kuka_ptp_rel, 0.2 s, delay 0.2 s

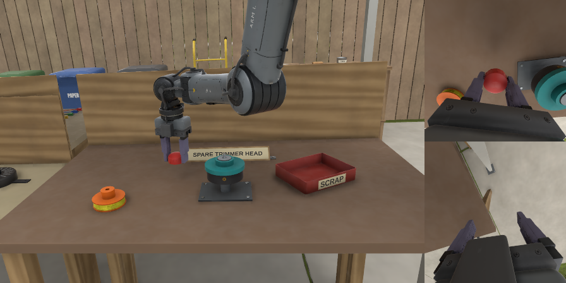R joints -20 3 -6 115 11 -95 -4, 316 -233 130, 0 0 -100, 0 -100 0, 94. L joints 8 7 42 78 39 -89 91, 330 573 94, 0 -1 -100, -12 -99 1, 47. Torso joints 667. Base. Camera -546 221 467, 91 25 -33, 24 -97 -5

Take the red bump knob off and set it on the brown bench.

L: PTP_REL {A1 0.88, A2 0.36, A3 1.96, A4 -4.80, A5 -5.54, A6 4.15, A7 -3.99}
L: GRIP(37.0)
